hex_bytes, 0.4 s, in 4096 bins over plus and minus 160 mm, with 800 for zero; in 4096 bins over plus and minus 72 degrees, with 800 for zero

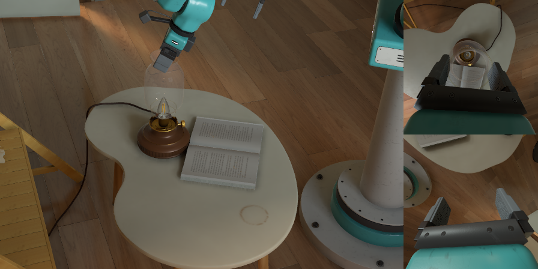R 150 960 1836, -31 93 -21, -94 -26 22, 94. L -66 968 1552, -42 90 6, 15 0 99, 79. Camera 1265, 2 62 78, 100 -4 0

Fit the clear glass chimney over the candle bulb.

7FF80080080080080000078380290A800800800393
